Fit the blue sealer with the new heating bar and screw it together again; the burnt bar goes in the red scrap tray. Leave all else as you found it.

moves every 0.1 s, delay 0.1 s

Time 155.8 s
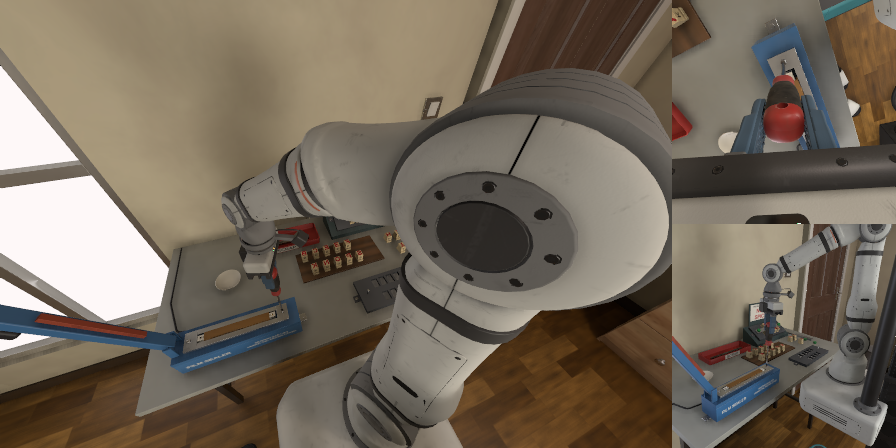C542 R461620333500600500503500400031e522518278

R501497500501453500500
R501499500501442499500
R501500501500440499500
R500500501500439500500
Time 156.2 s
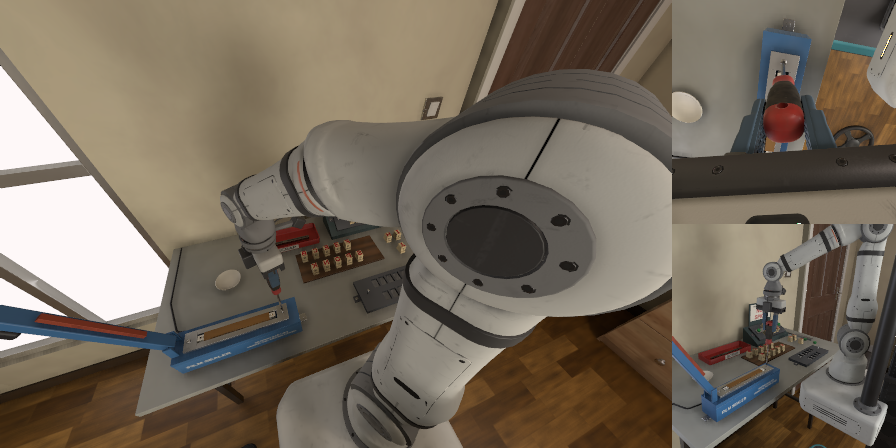C542 R461619333500600500572500431031e522518277

R500500501500439500500
R500500501501440500500
R500499501501440499500
R500499501500439499500
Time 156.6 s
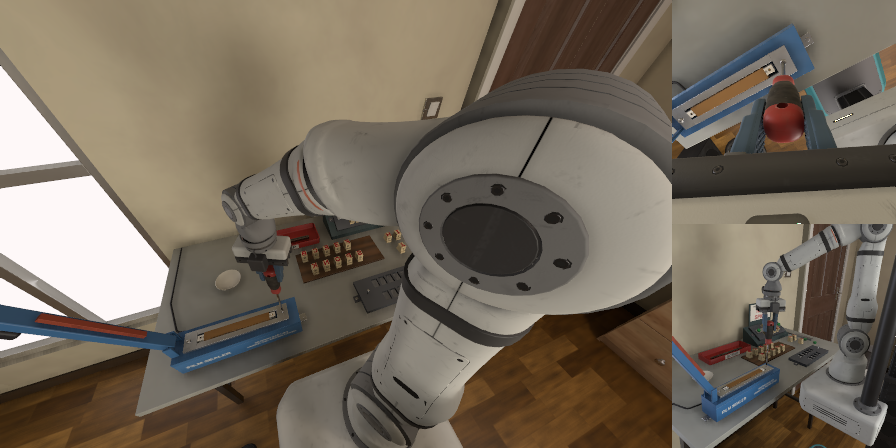C542 R461619333500600500599500513031e522518278

R500500501500439500500
R499500501500439500500
R499499500501439500500
R499499500501439500500
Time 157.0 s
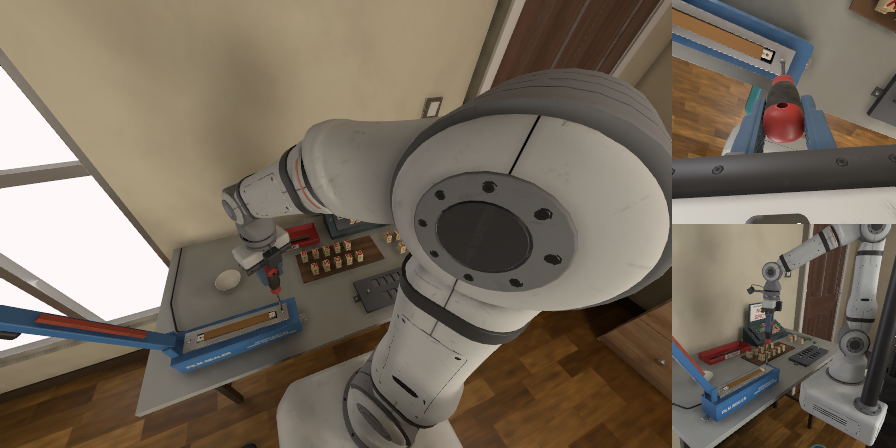C542 R461619333500600500551500586031e522518278

R500500500501439500500
R499500500501439500500
R499500500501440499500
R499499500501440499500
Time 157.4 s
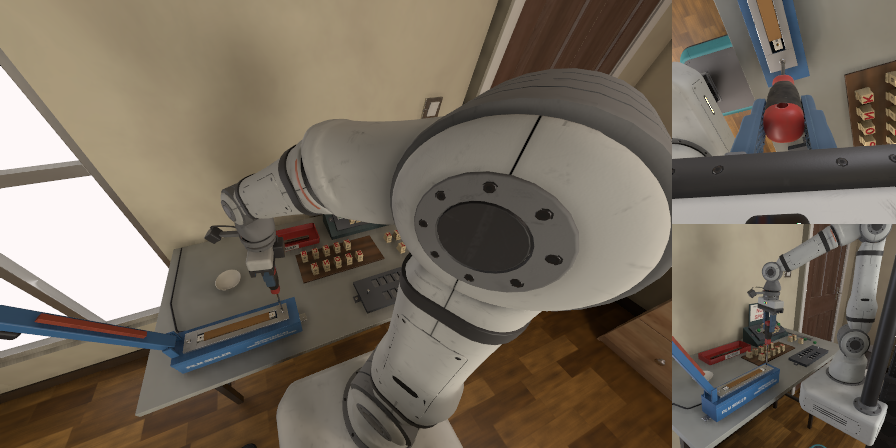C542 R460619333500600500465500594031e522518278

R499499499500439500500
R500500499500439500500
R500500499501439500500
R500500499501439500500
